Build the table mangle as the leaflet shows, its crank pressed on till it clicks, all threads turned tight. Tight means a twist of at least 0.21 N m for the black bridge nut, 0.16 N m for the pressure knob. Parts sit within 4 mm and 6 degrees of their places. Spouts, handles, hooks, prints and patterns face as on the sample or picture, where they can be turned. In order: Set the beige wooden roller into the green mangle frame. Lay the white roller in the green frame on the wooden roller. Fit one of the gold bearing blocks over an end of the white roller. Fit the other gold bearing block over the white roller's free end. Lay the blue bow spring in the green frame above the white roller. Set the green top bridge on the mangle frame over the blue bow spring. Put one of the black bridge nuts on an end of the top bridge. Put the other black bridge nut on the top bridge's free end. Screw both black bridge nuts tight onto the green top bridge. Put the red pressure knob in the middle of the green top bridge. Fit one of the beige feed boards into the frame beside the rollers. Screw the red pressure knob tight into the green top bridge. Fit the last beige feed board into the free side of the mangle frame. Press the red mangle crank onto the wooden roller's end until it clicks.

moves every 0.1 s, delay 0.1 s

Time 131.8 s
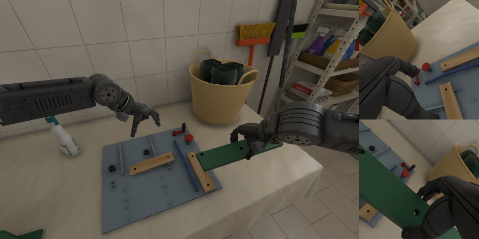C539 R548597328500600500466500594052t513507605i520572605m505572606r491536547l481535543e619550270 L471597351497600497424496436081t513511603i520411604m506410605r491466556l482467550e398541283

B500492441
B499493448
B500494456
B500495465
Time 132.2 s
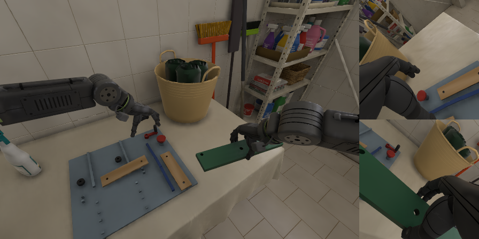C539 R548597328500600500466500594052t513507605i520572605m505572606r491536547l481535543e619550269 L471597351497600497424496436081t513511603i520411604m506410605r491466556l482467550e399541284

B500496473
B500497482
B500499491
hold
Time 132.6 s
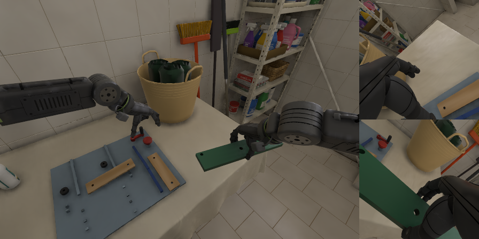C539 R548597328500600500466500594052t513507605i520572605m505572606r491536547l481535543e620550268 L471597351497600497424496436081t513511603i520411604m506410605r491466556l482467550e401541286

hold
Rt503533493
hold
hold
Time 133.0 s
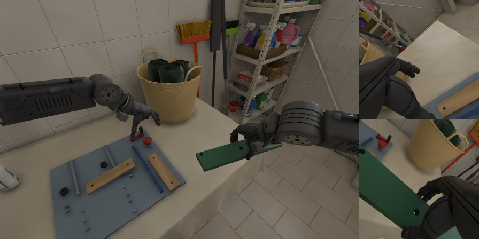C539 R548597328500600500466500594052t513507605i520572605m505572606r491536547l481535543e621550267 L471597351497600497424496436081t513511603i520411604m506410605r491466556l482467550e401541286

L496515501500501500500t500496501i500506501m500504500
L490531504501502499500t500491501i500511501m500509500
L485550508501503499500t500489501i500513500m500512500
L482560510501503498500t500487500i500511500m500512500e499535505
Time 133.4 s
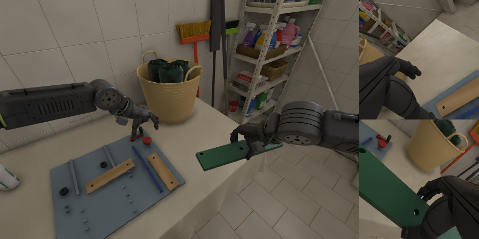C539 R548597329500600500466500594052t513507605i520572605m505572606r491536547l481535543e621550268 L469603353498600498423497437073t513504604i520420606m505417605r491466556l482467550e401543287

L481566510502503498500t500488500i500511500m500512500
L482567510502503499500t500488500i500512500m500512500
L484568508502503499500t500487500i500512500m500512500
L488568506t500488500i500505500m500512500
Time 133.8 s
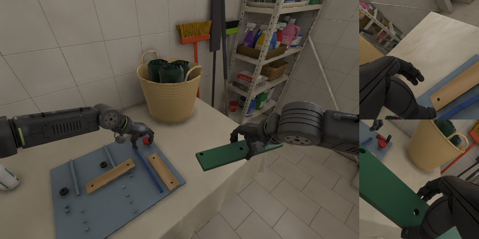C539 R548597328500600500466500594052t513507605i520572605m505572606r491536547l481535543e621550267 L464624356499600499420499440044t513490604i520435605m505432605r491466556l482467550e401556288

L492562503501502499500i500505500m500505500e511539503
L495552501501501500500t500497500i500504500m500504500
L497533499t500501500i500501500m500501500
Lt500496499i499503499m500504499r500500499l501500499
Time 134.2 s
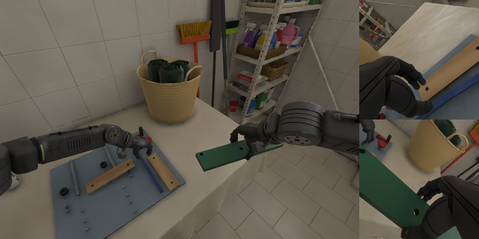C539 R548597328500600500466500594052t513507605i520572605m505572606r491536547l481535543e621550267 L461644358500600499419500441027t513480605i520442605m505441605r491466556l482467550e404569289

Lt500499500i500501500m500501500l501500500
L500500499t500497500i500502500m500502500
Lt500493498i500504499m500503499r500499498l500500499
Lt499500500i500499500m500499500r500500501l500500501
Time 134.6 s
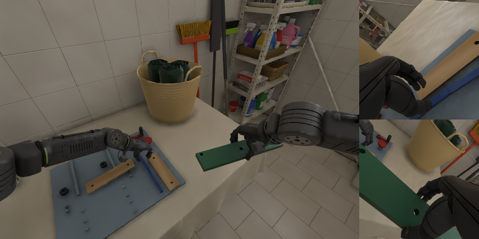C539 R548597328500600500466500594052t513507605i520572605m505572606r491536547l481535543e621550267 L461647358500600500419500441022t513478604i520443605m505443605r491466555l482467550e405571289

L499504498t500502500i500498500m500499500r500500501l500500501
L498514498t500504501
L498521498501501499500
L498525498
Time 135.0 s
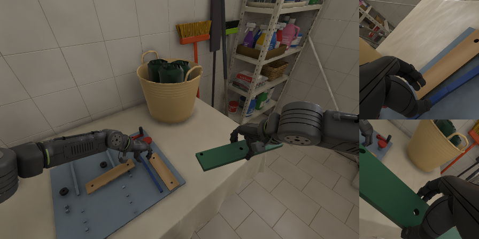C539 R548597328500600500466500594052t513507605i520572605m505572606r491536547l481535543e621550267 L461650358500600500419500441023t513478604i520442605m505443605r492466556l482467550e405572289

L498523498
L499519498
L500512499
L500506499
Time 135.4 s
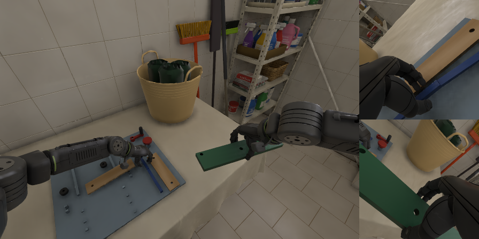C539 R548597328500600500466500594052t513507605i520572605m505572606r491536547l481535543e621550267 L460657358501600500419501442024t513479604i520442605m505443605r492466556l482467550e407579289

hold
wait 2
Lt500497500i500502500m500502500
Lt500495500i500504500m500504500
Lt500495500m500504500
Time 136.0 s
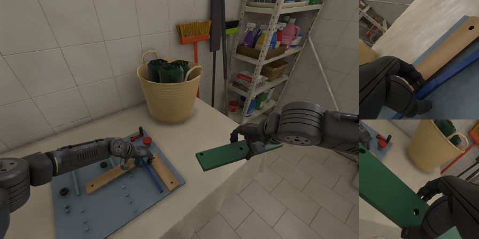C539 R548597328500600500466500594052t513507605i520572605m505572606r491536547l481535543e621550267 L460658358500600501419501442023t513478604i520443605m505443605r492466556l482467550e407580289

Lt500496500i500504500m500504500
Lt500496500i500504500m500504500
Lt500496500i500504500m500504500
Lt500496500i500504500m500504500
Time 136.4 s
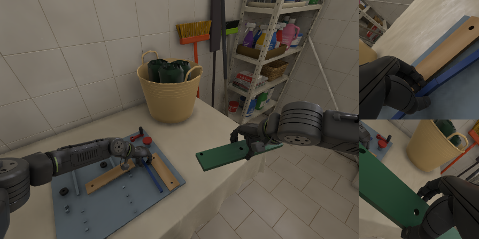C539 R548597328500600500466500594052t513507605i520572605m505572606r491536547l481535543e621550267 L460658358500600501419501442012t513473604i520448605m505448605r492466556l482467550e407580289

Rt501533493m500483496 Lt500501500i500504500m499500500
Lt500498499i500500499m500501499
L499500498t501491497i499502499m500503498r500500499l500500499
Lt501485495i499504498m500506497r500500497l500500498
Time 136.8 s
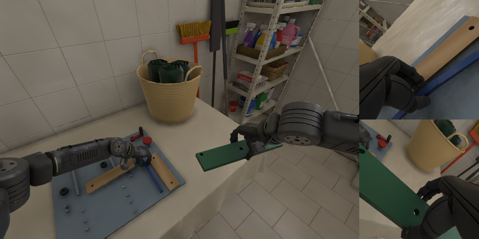C539 R548597328500600500466500594052t513507605i520572605m506572605r491536547l481535543e621550267 L460658358500600501419501442010t513473605i520450605m505450605r492466556l482467550e407580289

Lt501485495i499506498m500507497l501500498
R498498498500499500500 L500498499t501487496l501500498
R492498494500495500500 L500491499r500500498l501500498
R484498488500490500500 L500482499r500500498
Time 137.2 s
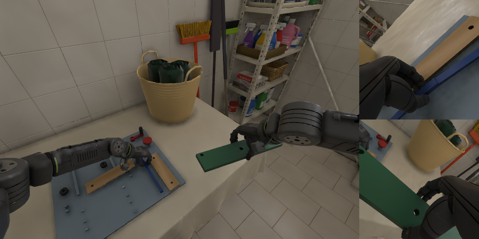C539 R548597328500600500466500594052t512507605i520572605m506572605r491536547l481535543e621550267 L460658358500600501419501442007t513470604i520450605m506450605r492466553l482467548e407580289

R475497483500485500500 L500472499r500500498l500500498e494480503
R468497479500481500500 L500464498
R465497477500479500500t503534492 L500453498500498500500m499507497r500500498l500500498
R464498476500478500500 L502444498500495500500
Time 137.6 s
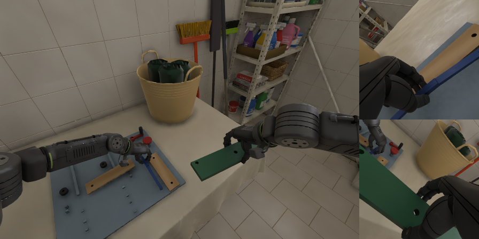C539 R539597323500600500450500586052t512507605i520572605m506572605r491536547l481535543e619549271 L460649358500600501419501442007t513470604i520450605m506450605r492467551l482467546e404572289

R464498476500478500500 L505442497500488500500
R465498476500479500500 L508446495500482500500r500499498l500499498
R469497479500481501500 L510451495499478500500e500452501
R475498482500484501500 L510454495499476500500e504453501
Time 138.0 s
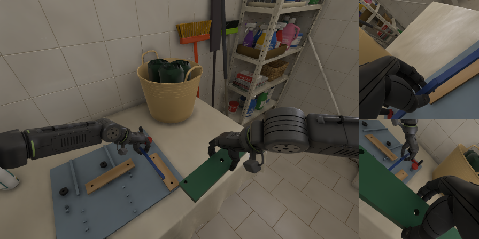C539 R529597317501600500432501574052t513507605i520572605m506572605r491536547l481535543e616548275 L462633358500600501425501433007t513470604i520450605m506450605r492466549l482467544e401561288

R484498488 L511455495500476500500
L511456494500475500500
L511456494500475500500r500499499l500499500
L511457495500475499500
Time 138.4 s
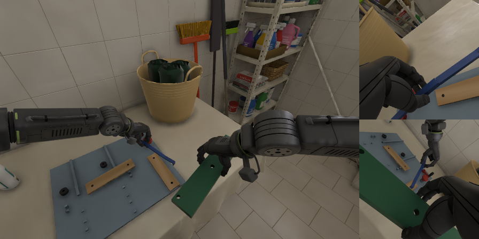C539 R523597313500600500423500563052t513507605i520572605m506572605r491536547l481535543e614547279 L465619356499600501446500416007t513470604i520450605m506450605r492466548l482466543e402547288

L511457495500476499500e511475501
L511458495500476500500e513474501
Re499497501 L509462495500479500500e514476501
Rt504534492 L508468496500482500500
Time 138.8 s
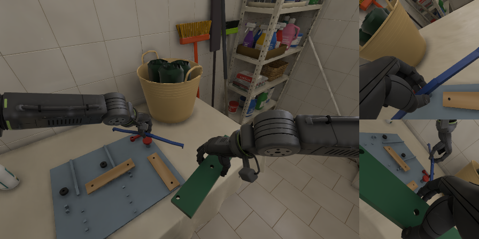C539 R523597313500600500423500563052t513507605i520572605m506572605r491536547l481535543e614547279 L469605355500600500471500404007t513470604i520450605m506450605r492465547l482465543e405538288

L504479497
L502489497500494500500
hold
hold
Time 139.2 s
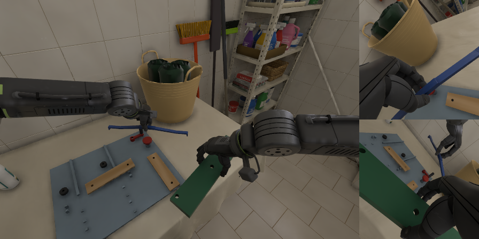C539 R523597313500600500423500563052t514507605i520572605m506572605r491536547l481535543e613547279 L471597354500600500487500401007t513470604i520450605m506450605r492465547l482465543e408533288

hold
hold
B498502501
B493508503
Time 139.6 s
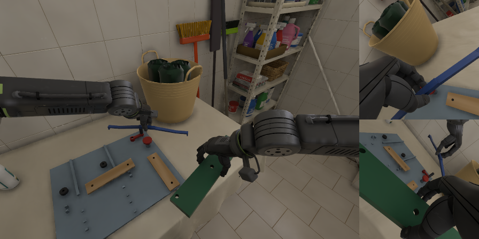C539 R523597313500600500423500563052t514507605i520572605m506572605r491536547l481535543e614547279 L471597354500600500487500401007t513470604i520450605m506450605r492465547l482465543e408533288

L499498498 B485517506
B476525510
B469532513
B463539515
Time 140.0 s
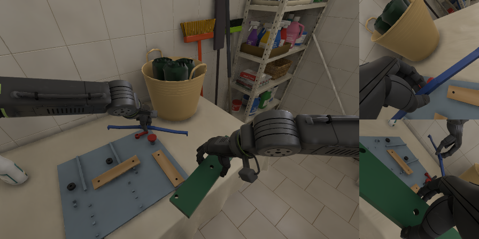C540 R522597312500600500423500563052t514507605i520572605m506572605r491536547l481535543e610546276 L470597353499600500487500401007t513470604i520450605m506450605r492465547l482465543e404532283

B459544516
Rt501534492 B456546518
B454547518
B455547518
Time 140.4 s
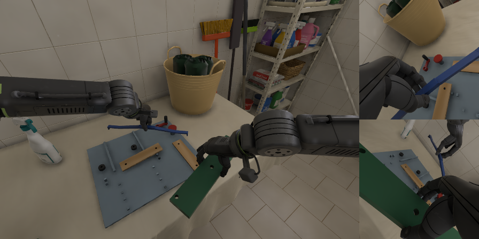C539 R523597312500600500423500563052t514507605i520572605m506572605r491536547l481535543e614547279 L471597354500600500487500401007t513470604i520450605m506450605r492465547l482465543e408533288

B457545518
B461541517
B465536514
B472530511
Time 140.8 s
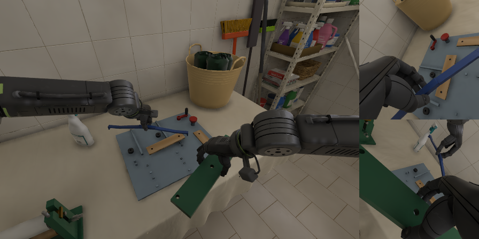C539 R523597313500600500423500563052t513507605i520572605m506572605r491536547l481535543e614547280 L471597355500600500487500401007t513470604i520450605m506450605r492465547l482465543e409533289

B479522508
B487513505
B494506503
B496506502
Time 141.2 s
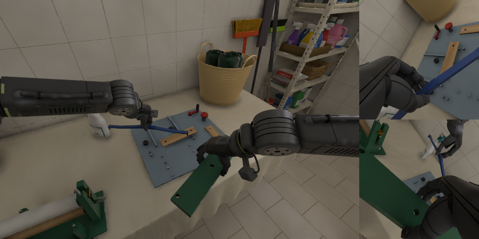C539 R523597313500600500423500563052t513507605i520572605m506572605r491536547l481535543e615547280 L471597355500600500487500401007t513470604i520450605m506450605r492465547l482465543e409533289

B491514504
B484524507
B477533510
R492495493501499499500 B471540513
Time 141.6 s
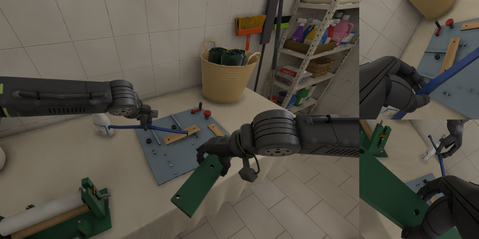C540 R522597312499600499423500563052t513507605i520572605m506572605r491536547l481535543e611546277 L470597353499600500487500401007t513470604i520450605m506450605r492465547l482465543e405532286

B467547515
B464551516
B462553516
Rt503534492i499483498m499483495 B461553517
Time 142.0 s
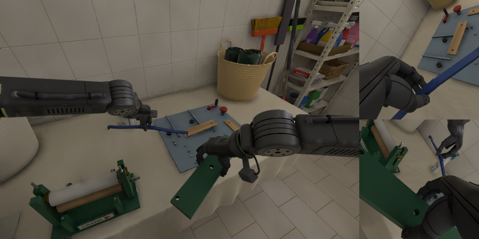C539 R522597312500600500422500563052t513507605i520572605m506572605r491536547l481535543e613547279 L471597354500600500487500401007t513470604i520450605m506450605r492465547l482465543e408533288

Lt502487495m499507497r499499500 B462552517
B465550516
B468546514
B472539512
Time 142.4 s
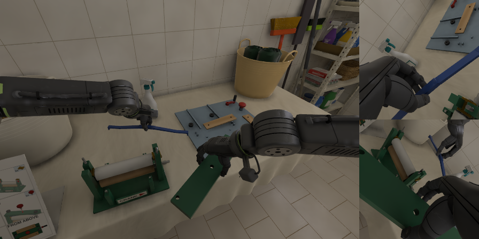C539 R523597313500600500422500563052t513507605i521572605m505572605r491536547l481535543e614547280 L471597354500600500487500401007t513470604i520450605m505451605r491464547l482465543e408533288

B477531510
B484523507
B491514504
hold
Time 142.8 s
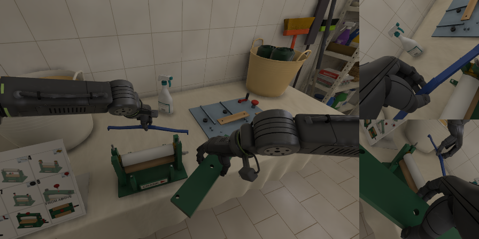C539 R523597313500600500422500563052t513507605i521572605m505571605r491536547l481535543e615547280 L471597355500600500487500401007t514470604i520450605m505451605r491464547l482465543e409533289

hold
hold
hold
hold
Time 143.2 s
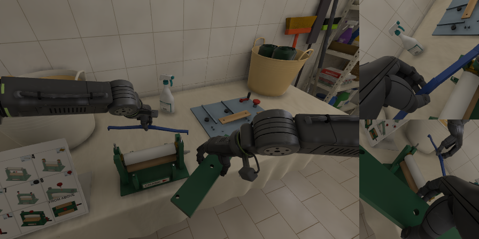C539 R522597313500600500422500563052t513507605i521572605m505571605r491536547l481535543e613547279 L471597354500600500487500401007t514470604i520450605m505451605r491464547l482465543e408533288

hold
hold
hold
Lt500487495
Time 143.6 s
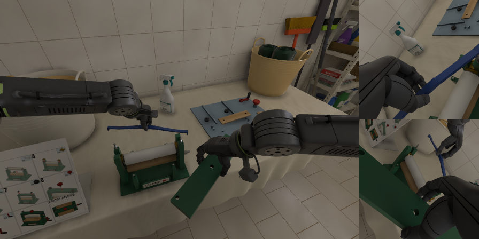C539 R523597313500600500422500563052t513507605i521572605m505571605r491536547l481535543e614547279 L471597354500600500487500401007t514470604i520450605m505451605r491464547l482465543e408533288

hold
hold
L499501498500495500500
L499504498500489500500
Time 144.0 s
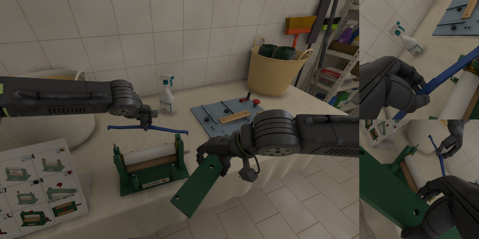C539 R523597313500600500422500563052t513507605i521572605m505571605r491536547l481535543e614547279 L471597354500600500488500401007t513470604i520450605m505451605r491464547l482465543e408533288

L499507498501483499500
L498509497501480499500
L498511497501479499500
L498513497501480500500
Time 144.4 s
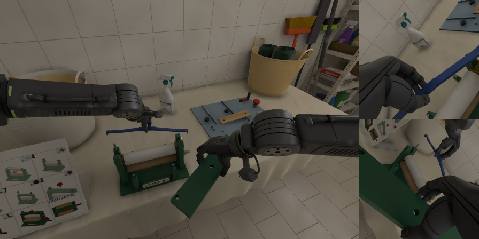C539 R523597313500600500422500563052t513507605i521572605m505571605r491536547l481535543e613547279 L471599354500600501503500400007t513470604i520450605m505451605r491464547l482465543e410533289

L499519497500484500500e514507510
L499524498500489500500e511510509
L499528498e509514509
L499528499e505515507
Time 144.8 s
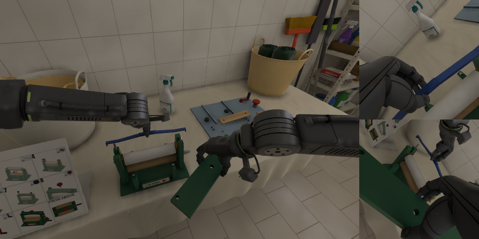C539 R523597313500600500422500563052t513507605i521572605m505571605r491536547l481535543e613547279 L470605354501600501522501403007t513470604i520450605m505451605r491464547l482465543e414535292

L499520498
L499510498
hold
hold
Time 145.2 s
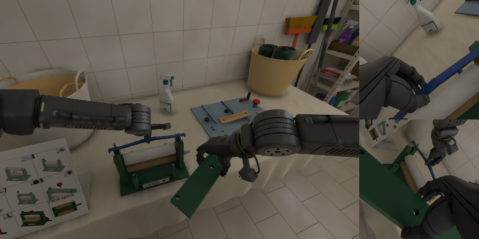C539 R523597313500600500422500563052t513507605i521572605m505571605r491536547l481535543e614547279 L470613354501600501524501403007t513470604i520450605m505451605r491464547l482465543e415539294

hold
L499500500501498500500
L498502501
L498502501501498500500
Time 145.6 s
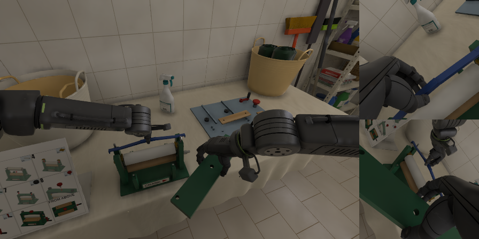C539 R523597313500600500422500563052t513507605i521572605m505571605r491536547l481535543e613547279 L470613354501600501525501403007t513470604i520450605m505451605r491464547l482465543e415540294

hold
hold
hold
L500500498500500501500
L500501498t500488496
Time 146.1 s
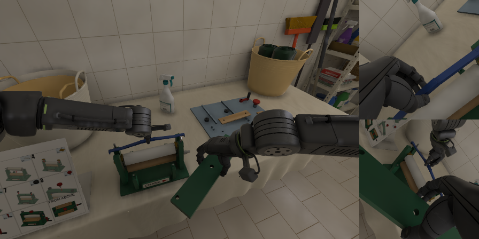C539 R523597313500600500422500563052t513507605i521572605m505571605r491536547l481535543e613547279 L470614354500600502526502404007t513470604i520450605m505451605r491464547l482465543e415540294

L499503498
L499504498
L499508498
L499511498
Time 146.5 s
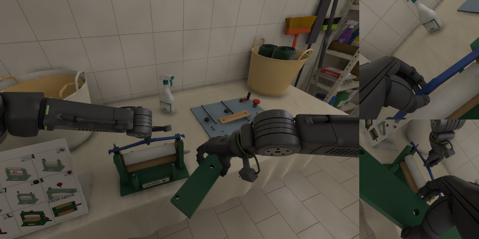C539 R523597313500600500422500563052t513507605i521572605m505571605r491536547l481535543e613547279 L470615354499600502526502404008t513471604i520450605m505451605r491464547l482465543e416541295

L500515499
L500517499
L500516499
L499513498e504507503
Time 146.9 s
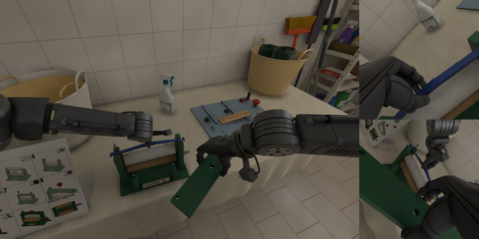C539 R523597313500600500422500563052t513507605i521572605m505571605r491536547l481535543e613547279 L470620354499600502526502404008t513471604i520450605m505451605r491464547l482465543e416544296

L499508498
hold
hold
hold
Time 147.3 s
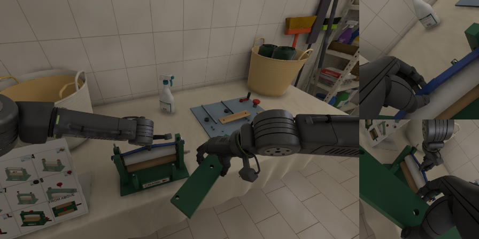C539 R523597313500600500422500563052t513507605i521572605m505571605r491536547l481535543e613547279 L470624354499600502526502404008t513471604i520450605m505451605r491464547l482465543e417545296

hold
hold
hold
hold
hold
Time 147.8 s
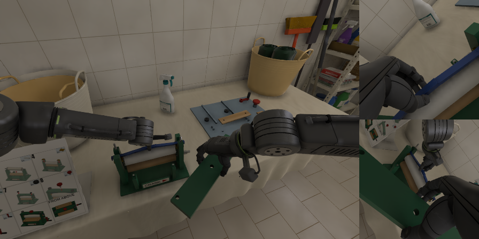C539 R523597313500600500422500563052t513507605i521572605m505571605r491536547l481535543e613547279 L470624354499600502526502404008t513471604i520450605m505451605r491464547l482465543e417545296

hold
hold
hold
hold
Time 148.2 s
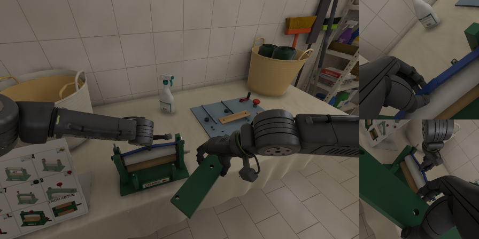C539 R523597313500600500422500563052t513507605i521572605m505571605r491536547l481535543e613547279 L470624354500600502526502404008t513471604i520450605m505451605r491464547l482465543e417545296

hold
hold
hold
hold
hold
